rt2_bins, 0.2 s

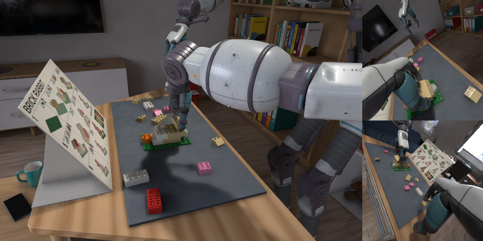R 511 -426 181, 0 0 -100, 85 53 0, 48, tips 21 11 153, 21 105 154, 9 54 93. L 633 -24 95, -1 -1 -100, 5 100 -1, 36, tips 21 -20 153, 21 -97 155, 9 -55 78. Camera 864 662 471, -29 -84 -47, -95 32 1

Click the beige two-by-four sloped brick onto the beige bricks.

0 128 128 128 128 128 128 152 128 128 128 128 128 128 128 128 128 126 119 121 128 128 128 210 128 128 128 128 128 128 128 128 128
